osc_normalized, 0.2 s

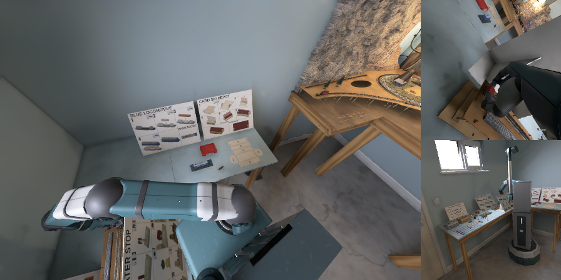R 320 433 85, -23 6 -97, -23 -97 0, 6, tips 18 32 106, 18 60 108, 7 45 63. Base. Camera 5 132 858, 53 -34 -78, -54 -84 0

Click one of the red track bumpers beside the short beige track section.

[0.000, 0.000, 0.000, 0.000, 0.000, 0.000, 0.80, 0.002, -0.038, 0.013, -0.009, 0.038, 0.007, 0.000, 0.000, 0.000, -0.001, 0.000, 0.002]
